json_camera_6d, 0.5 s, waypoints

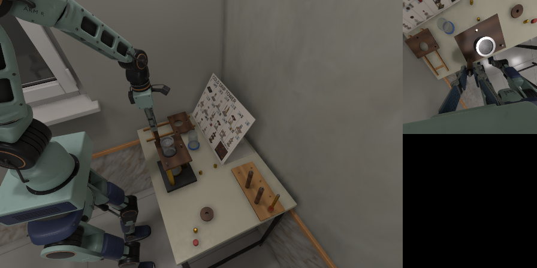R -196 -39 815, 4 67 74, 23 72 -66, 18. Base. Camera 874, -4 -67 -74
{"arm": {"position": [-0.196, -0.039, 0.815], "rotation": [0.972, -0.199, 0.123, 0.230, 0.715, -0.660], "gripper": 0.018}, "base": [0.000, 0.000, 0.000]}

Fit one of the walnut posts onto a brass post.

{"arm": {"position": [-0.196, -0.039, 0.815], "rotation": [0.972, -0.202, 0.120, 0.230, 0.716, -0.659], "gripper": 0.038}, "base": [0.000, 0.000, 0.000]}
